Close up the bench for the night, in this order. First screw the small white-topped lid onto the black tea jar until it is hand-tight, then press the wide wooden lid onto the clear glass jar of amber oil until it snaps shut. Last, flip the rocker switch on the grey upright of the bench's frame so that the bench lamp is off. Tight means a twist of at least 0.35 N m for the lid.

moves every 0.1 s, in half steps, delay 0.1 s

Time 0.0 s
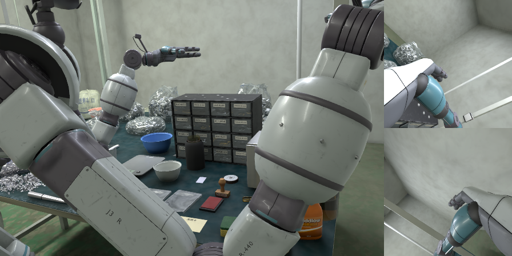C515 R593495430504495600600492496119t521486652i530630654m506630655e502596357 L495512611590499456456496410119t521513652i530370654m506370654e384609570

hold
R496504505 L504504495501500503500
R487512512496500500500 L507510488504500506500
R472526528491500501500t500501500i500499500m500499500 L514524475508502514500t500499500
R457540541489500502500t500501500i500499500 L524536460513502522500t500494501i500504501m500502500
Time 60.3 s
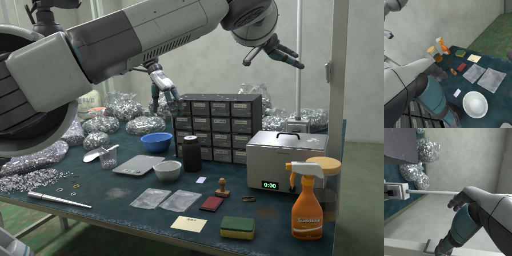C515 R598529567585553502507485599108t522495654i530623655m505623655e525480431 L467569575500600500430500572119t521514652i530372654m506370654e340516603

Rt569561485i504534484m500531495
Rt565591460i506544473m501550484
Rt521601443i506537472m501553473
Rt483578451
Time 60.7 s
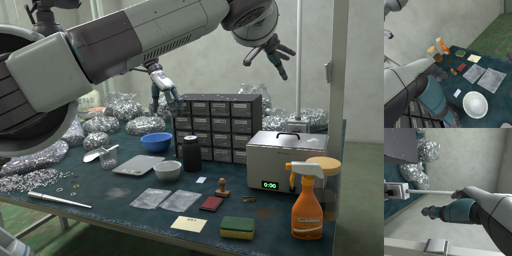C515 R598529567585553502507485599067t600584619i536669629m506674640e525480431 L467569575500600500430500572119t521514652i530372654m506370654e340516603

hold
Rt487513491i499498502m500502498
Rt497494506i492471524m499473520
Rt494476515i487432537m499414525
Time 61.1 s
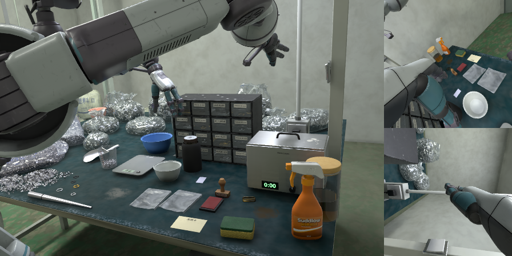C515 R598529567585553502507485599031t576624594i535669629m506682633e525480431 L467569575500600500430500572119t521514652i530372654m506370654e340516603

Rt481459515i490402528m501378486
Rt466448504i496415509m503401449
Rt465454493i500452498m502453447
Rt474469493i501485497
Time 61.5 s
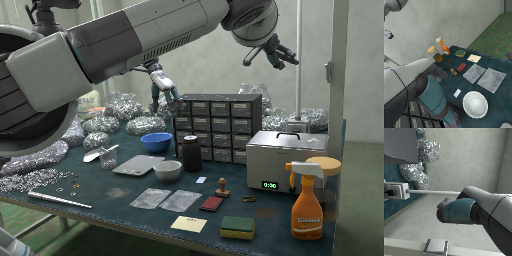C515 R598529567585553502507485599000t545571606i525567656m508556605e525480431 L467569575500600500430500572119t521514652i530372654m506370654e340516603

Rt486485495m501497491
Rm500500494
R507502498t498498497i501494498
R517504496
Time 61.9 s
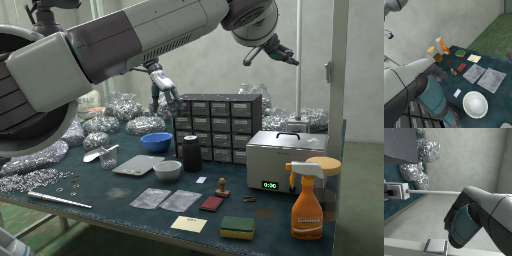C515 R598529567585553502507485599000t531556601i525564655m508554594e525480431 L467569575500600500430500572119t521514652i530372654m506370654e340516603

R534508489t499499499i500495499m500500499e503508497
R551510483i500496499e506512496
R564512479i500498499e506514496
R566512478i500499500e506516496
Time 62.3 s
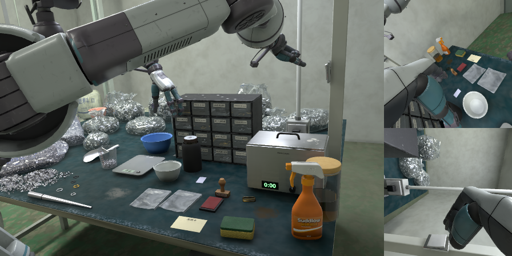C515 R607531564585553501508485599000t530555600i526560654m508554593e526482430 L467569575500600500430500572119t521514652i530372654m506370654e340516603

R555514480
R542506484i500501500
R530500488i500501500
R524498488
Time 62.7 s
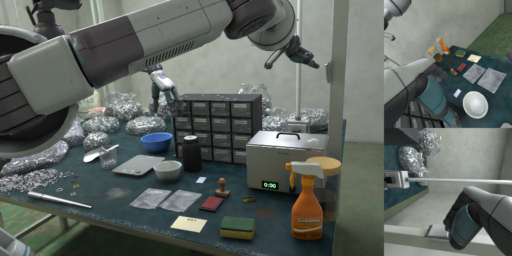C515 R617533560585553501507485599000t530554600i526560654m508554593e527485430 L467569575500600500430500572119t521514652i530372654m506370654e340517603

R521498489
R521500489
R520502493
R517500494
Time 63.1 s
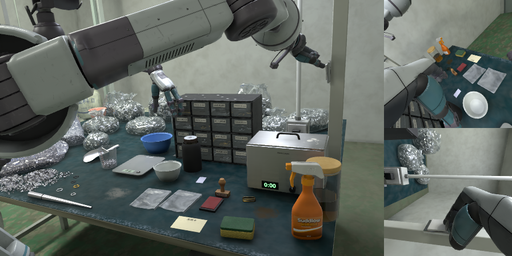C515 R621533558585553502507485599000t530554600i526560654m508554593e528486429 L467569575500600500430500572119t521514652i530372654m506370654e340517603

R510502495
hold
Ri499502501
hold
hold
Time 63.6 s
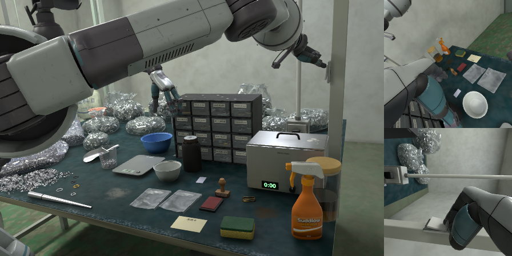C515 R621533558585553502507485599000t530554600i526560654m508554593e528486429 L467569575500600500430500572119t521514652i530372654m506370654e340517603

R503502497i500501500
R495500502
R477498509
R453494516e495482502
R430484521e493472502
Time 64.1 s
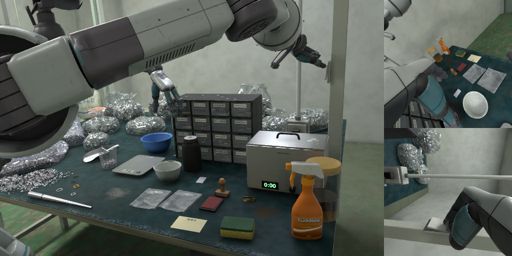C515 R619533559585553502507485599000t530554600i526560654m508554593e527485429 L467569575500600500430500572119t521514652i530372654m506370654e340517603

R418476524e490468498
R415476521e490470498
R423480516e491472496
R444484511e491476501
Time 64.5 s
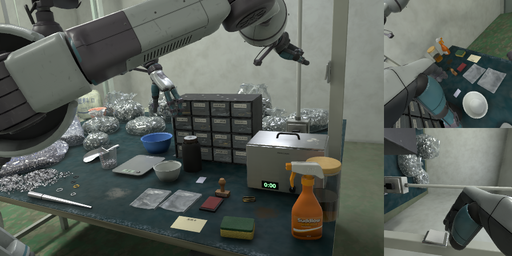C515 R602528563585553502507485599000t530554600i526560654m508554593e526479428 L467569575500600500430500572119t521514652i530372654m506370654e340517603

R465486508
R483498504
hold
hold
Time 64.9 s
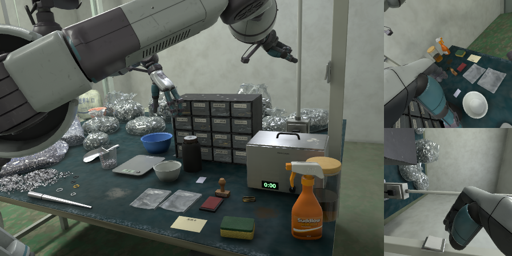C515 R596526565585553502507485599000t530554600i526560654m508554593e525477428 L467569575500600500430500572119t521514652i530372654m506370654e340517603

hold
hold
Rt500501502i499504501m500500501
Rt499499519i498520505m500501514
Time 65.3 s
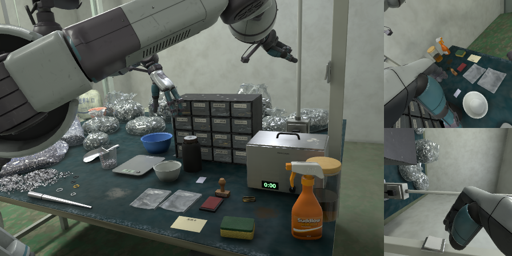C515 R596526565585553501507485599000t530554600i526560654m508554593e525477428 L467569575500600500430500572119t521514652i530372654m506370654e340517603

Rt496480545i499544505m498518541
R500500500t492446550i500555501m497545555
Rt494439532i504549496m498570543
Rt497454509i505531495m500550521
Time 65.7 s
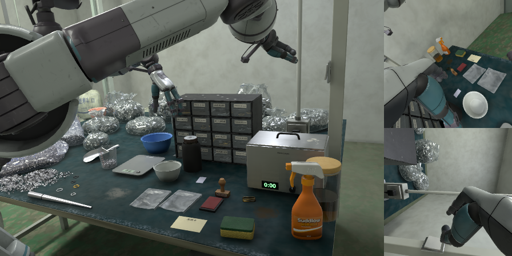C515 R596526565585553501507485599074t522509654i525612658m505596651e525477428 L467569575500600500430500572119t521514652i530372654m506370654e340517603

Rt499477498i504518496m500529503
Rm500513500
hold
hold
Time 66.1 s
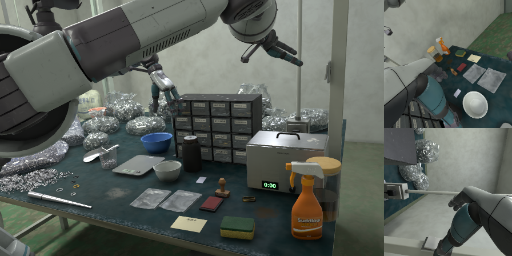C515 R596526565585553501507485599119t521487652i529628654m506629655e525477428 L467569575500600500430500572119t521514652i530372654m506370654e340517603

hold
hold
hold
hold
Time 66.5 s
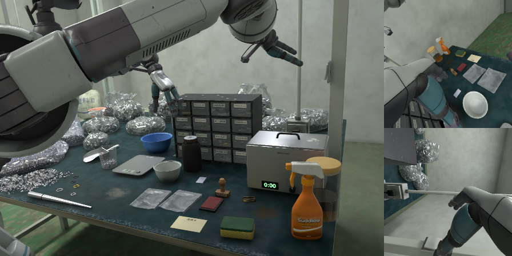C515 R596526565585553501507485599119t521486652i529628654m506630655e525477428 L467569575500600500430500572119t521514652i530372654m506370654e340517603

hold
hold
hold
hold
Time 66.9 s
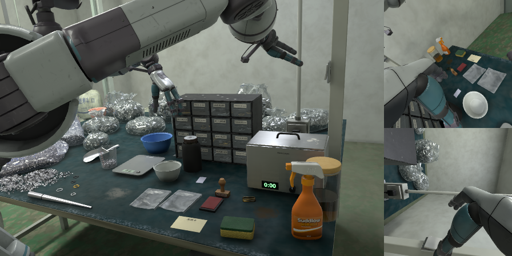C515 R596526565585553501507485599119t521486652i529628654m506630655e525477428 L467569575500600500430500572119t521514652i530372654m506370654e340517603

done
